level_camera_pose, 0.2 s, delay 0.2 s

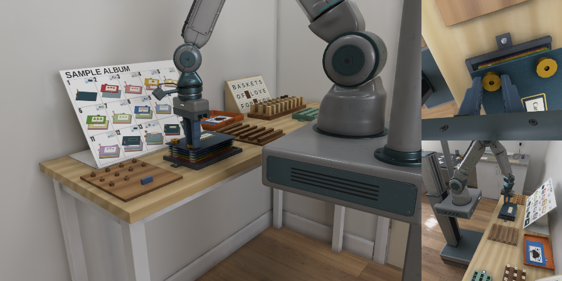R -60 271 888, 1 100 1, -58 0 82, 25. Base. Camera 338, -1 29 96, 100 4 0
R485568472501600501442500582025 B500500500

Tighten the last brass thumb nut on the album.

R484568472500600500539500592000
